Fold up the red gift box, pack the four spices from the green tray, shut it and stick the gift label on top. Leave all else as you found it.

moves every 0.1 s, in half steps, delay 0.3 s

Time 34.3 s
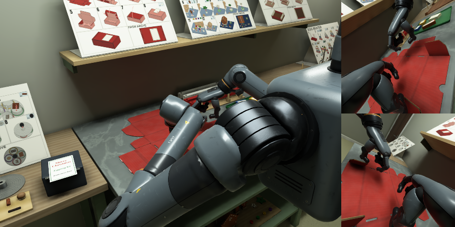C525 R525617497483599500401483499024t518518608i526574609m506544575r487540567e622610452 L497620458501599512491512401024t518482608i526426609m506456575r487460567e467598345

R504536577500472502500 L395512540504544498500
R503546553500486504500 L393520542502544498500
R501550530500496504500 L397522540500542500500
R500546516502500504500 L408522535502538500500
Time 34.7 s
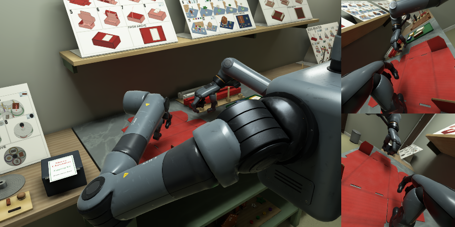C525 R526623518483598494406482473024t518518608i526574609m506544575r487540567e612596464 L477619465507599515458517411024t518482607i526426609m506456575r487460567e461587349

R499540508 L431532529504528498500
R498532502 L456546522504516498500
R498518500500500500500 L473550513502506498500
L485546507502500498500
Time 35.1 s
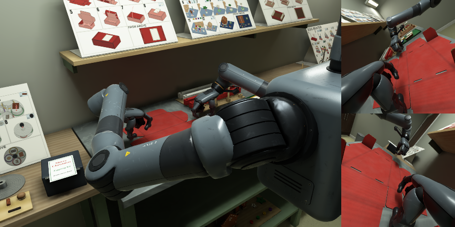C525 R526633522480598494407479471024t518518608i526574609m506544575r487540567e608595464 L458624473513598514436519426024t518482607i526426609m506456575r487460567e462583367

R502500498 L494538503
L496534502
Rt499500500 L500520502
hold
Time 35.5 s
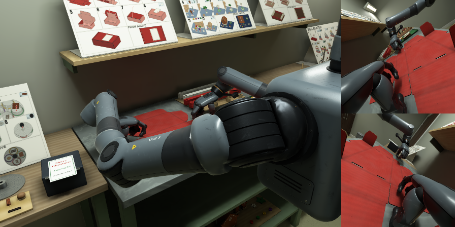C525 R526635522480598494407479470024t518519607i526574609m506544575r487540567e608595464 L454635475515598515434521428024t518482607i526426609m506456575r487460567e466585373

hold
hold
hold
R500504500 L500502500
R500506500 L500504500
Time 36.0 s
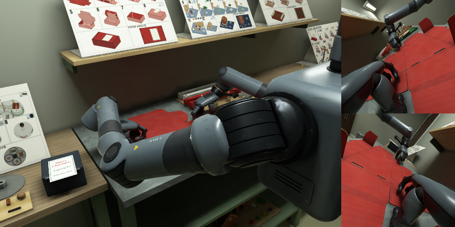C525 R526635522480598494407479471024t517519607i526574609m506544575r487540567e608596464 L454637476514598515434521428024t518482607i526426609m506456575r487460567e466586374

Rt501499501 L500504500
hold
L500504500t500500501
hold
R498506500
R492504495 L506504505
R487504493 L509504509
R485504490 L513504511
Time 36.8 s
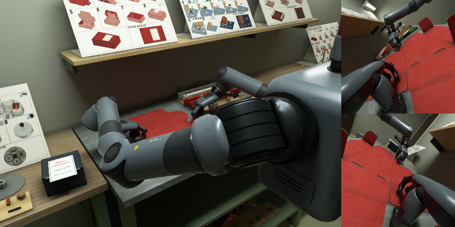C525 R526635522480598494407479471024t517519607i526574609m506544575r487540567e607595464 L454637475514598515434520428023t517481607i526426609m506456575r487460567e466586374

R485504490 L513504511
L509504507
hold
L508506505t500499500
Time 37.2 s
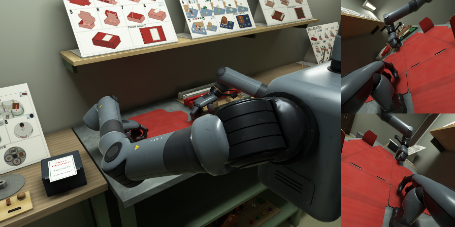C525 R524635521481598494407480471025t517517608i526574609m506544575r487540567e607596464 L455637477513598515434520428025t517482608i526426609m506456575r487460567e467586375

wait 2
R492502495t500502499 L506502505t501498499
R490496495 L506496505t501497499
R490490495t501503499 L507490507
R492482495 L509482507t502496499
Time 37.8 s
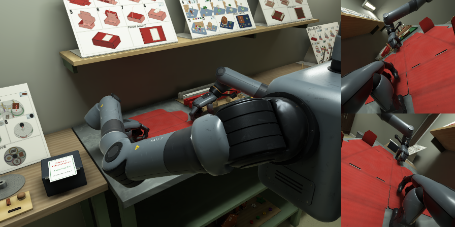C525 R524635521481598494407480471026t517517608i526574609m506544575r487540567e607596464 L456637477513598515434520428026t516483608i526426609m506456575r487460567e467586375

R491476493 L512476505
R489476491t502504498 L512476505
R489484493t502505498 L510486505t502495498
Lt503494498
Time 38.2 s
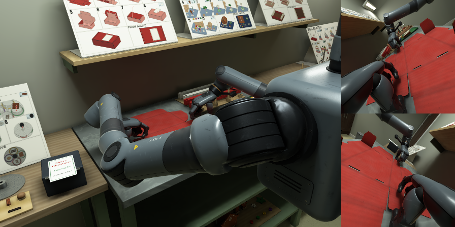C525 R523632521481598494407480471027t516516609i526574609m506544575r487540567e607595464 L456634477514598515434520428026t516484608i526426609m506456575r487460567e466585374

Rt502506498
Rt502506498 Lt503494498
R493498493t502507498 L510498505
R489488493 L513490507t503494498
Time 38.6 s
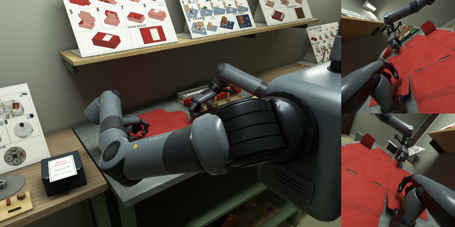C525 R523630521481598494407480471026t517516608i526574609m506544575r487540567e607595464 L456632477514598515434520428026t517483608i526426609m506456575r487460567e466585374

R485478490 L517480510
R479474486 L521476512t503494499
R477478486t502506499 L523478514500498498500
R475486487500512500500 L522486516498486500500
